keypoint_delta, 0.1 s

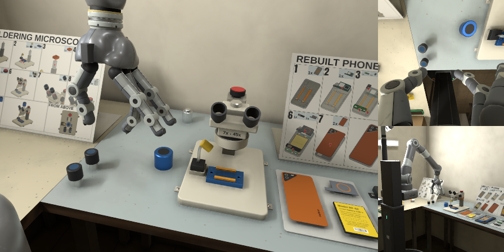R -154 245 469, -4 99 -12, 96 1 -28, 65, tips 0 -46 176, 30 125 157, 0 43 178, -30 124 157. Base. Camera 407, 3 47 88, 100 -5 0

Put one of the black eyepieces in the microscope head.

R460532506490498488498498481t500499500i500500500m500500500r500501499 B500500500
